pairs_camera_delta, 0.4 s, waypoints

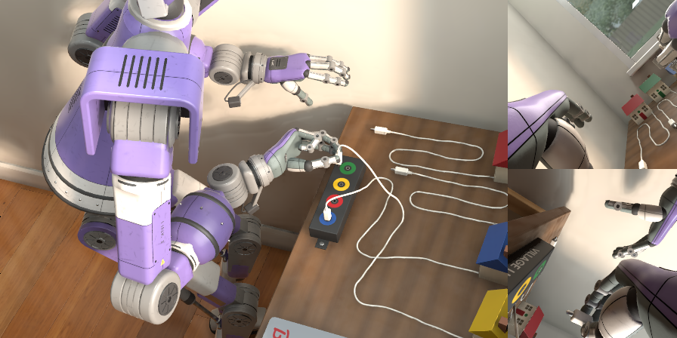R 160 -29 1487, 97 8 -22, 19 -83 53, 6, tips 14 36 124, 24 58 126, 6 57 125, -10 42 56. L 154 -169 1616, 80 39 45, -58 32 75, 96, tips 15 12 123, 21 -106 124, 4 -106 125, -13 -107 122. Base. Camera 1260, -15 -63 -76

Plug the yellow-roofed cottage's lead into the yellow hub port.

R: position x=+5 y=+22 z=+25 rotation rx=+0.9 ry=+1.9 rz=-1.4 grip=-6 thumb thumb_x=+4 thumb_y=+22 thumb_z=-9 index index_x=-2 index_y=-11 index_z=-4 middle middle_x=-1 middle_y=-10 middle_z=-5 ring ring_x=+0 ring_y=-1 ring_z=+1 | L: position x=+0 y=+0 z=+0 index index_x=+0 index_y=+0 index_z=+0 middle middle_x=+0 middle_y=+0 middle_z=+0 | base forward=+0 left=+0 turn_left=+0.0
